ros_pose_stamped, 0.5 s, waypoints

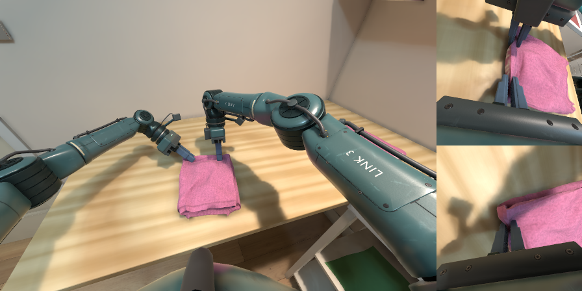R 549 -52 799, -32 -6 -95, -95 2 32, 7. L 549 52 802, -23 -73 -65, -94 1 33, 7. Base. Camera 114 -8 1204, 78 -7 -63, -9 -100 0
right_pose: {position: {x: 0.5494, y: -0.0523, z: 0.7990}, orientation: {x: 0.696, y: -0.700, z: -0.091, w: 0.134}}
right_gripper: {position: 0.0074}
left_pose: {position: {x: 0.5492, y: 0.0520, z: 0.8020}, orientation: {x: 0.685, y: -0.594, z: 0.166, w: 0.387}}
left_gripper: {position: 0.0073}
base: {forward: 0.0000, left: 0.0000, turn_left: 0.000}

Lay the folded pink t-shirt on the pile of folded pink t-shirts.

right_pose: {position: {x: 0.5444, y: -0.0518, z: 0.8190}, orientation: {x: 0.696, y: -0.700, z: -0.091, w: 0.136}}
right_gripper: {position: 0.0066}
left_pose: {position: {x: 0.5442, y: 0.0524, z: 0.8220}, orientation: {x: 0.686, y: -0.595, z: 0.162, w: 0.386}}
left_gripper: {position: 0.0063}
base: {forward: 0.0005, left: 0.0000, turn_left: 0.000}
